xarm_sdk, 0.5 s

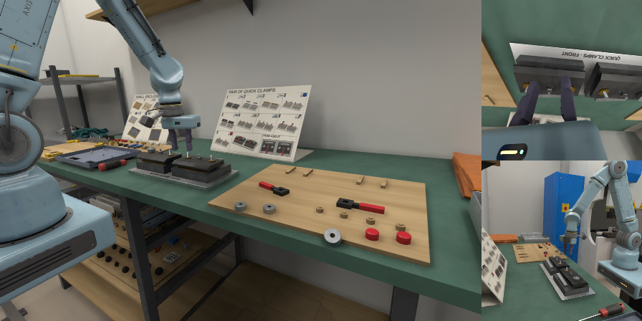R 418 -69 117, 1 0 -100, -32 95 0, 36. Base. Camera -61 -630 267, 79 55 -28, 56 -83 -6
arm.set_servo_cartesian([417.8, -69.4, 116.9, -179.9, 0.6, -161.6])
arm.set_gripper_position(421)
base.move(0.0, 0.0, 0.0)

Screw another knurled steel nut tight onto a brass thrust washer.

arm.set_servo_cartesian([383.6, -188.4, 116.9, -179.5, 0.3, -152.3])
